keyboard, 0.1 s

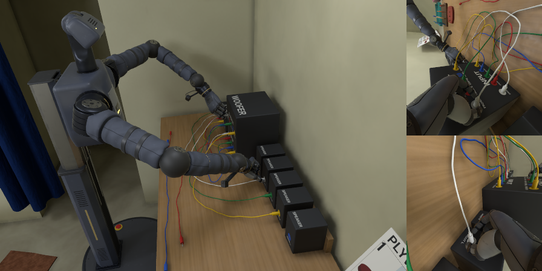R 183 865 1011, 71 70 2, -23 21 95, 12, tips 16 28 125, 15 67 126, 7 44 69, -10 42 60, -22 40 55. L 54 739 1377, 68 71 18, -6 -20 98, 10, tips 15 -29 124, 16 -66 126, 7 -42 69, -10 -41 60, -22 -40 55. Base. Camera 915, -4 53 85, 100 7 0

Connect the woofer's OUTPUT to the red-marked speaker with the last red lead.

R> a2 r3 x1 middle 0 0 2 L> a2 r4 middle 0 0 -1 little 0 0 1
